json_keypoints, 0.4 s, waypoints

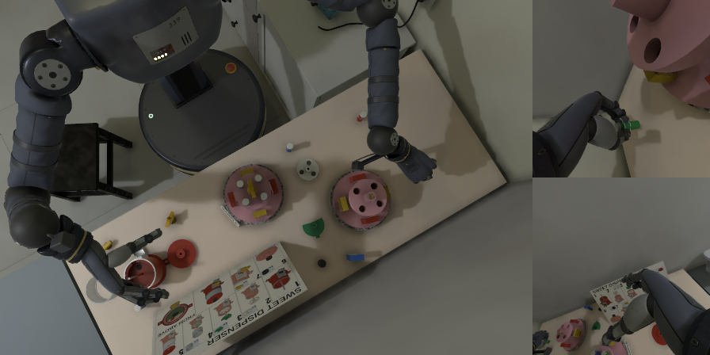R 517 -247 411, 30 79 -54, 87 -45 -18, 96, tips 15 -12 123, 21 106 124, 4 106 125, -13 107 122, -28 104 102. L 643 418 81, 1 61 -79, -100 0 -1, 11, tips 15 -33 124, 24 -58 125, 6 -59 125, -10 -40 60, -21 -39 54. Camera 571 -38 1201, -11 7 -99, 53 85 0
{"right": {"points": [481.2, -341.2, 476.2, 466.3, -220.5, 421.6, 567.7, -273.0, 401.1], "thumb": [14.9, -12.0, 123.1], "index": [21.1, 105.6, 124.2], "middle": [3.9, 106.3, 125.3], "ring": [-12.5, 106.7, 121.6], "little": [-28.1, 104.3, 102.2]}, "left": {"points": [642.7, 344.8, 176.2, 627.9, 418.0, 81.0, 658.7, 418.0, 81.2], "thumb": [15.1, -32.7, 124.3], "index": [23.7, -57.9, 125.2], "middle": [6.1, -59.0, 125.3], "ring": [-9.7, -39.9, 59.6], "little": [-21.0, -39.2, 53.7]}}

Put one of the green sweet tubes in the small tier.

{"right": {"points": [481.3, -341.3, 476.2, 466.5, -220.6, 421.7, 567.8, -273.2, 401.1]}, "left": {"points": [642.8, 343.6, 183.0, 634.0, 416.6, 87.7, 654.0, 416.3, 87.8], "thumb": [15.6, -42.3, 121.8], "index": [22.7, -52.7, 123.5], "middle": [5.6, -53.5, 122.5], "ring": [-9.6, -41.2, 57.3], "little": [-21.0, -40.2, 51.8]}}
